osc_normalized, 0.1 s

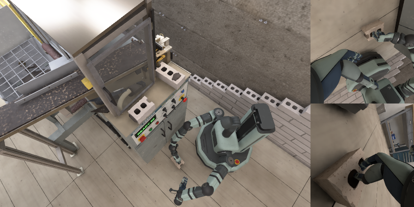R 465 128 67, 15 19 -97, -65 76 5, 13, tips 14 24 104, 17 50 106, 6 50 105, -8 36 47. L 420 318 288, -38 -91 15, 14 11 98, 81, tips 13 10 103, 18 -89 104, 3 -89 105, -11 -90 102. Camera 523 471 2043, 7 -46 -88, -100 1 -9

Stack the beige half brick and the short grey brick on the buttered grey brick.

[0.000, -0.005, -0.004, 0.000, 0.000, 0.000, 0.99, 0.000, 0.000, 0.000, 0.000, 0.000, 0.000, 0.000, 0.000, 0.000, 0.000, 0.000, 0.000, 0.000, 0.000, 0.000, 0.000, 0.000, 0.000, -1.00, 0.000, 0.000, 0.000, 0.000, 0.000, 0.000, 0.000, 0.000, 0.000, 0.000, 0.000, 0.000]
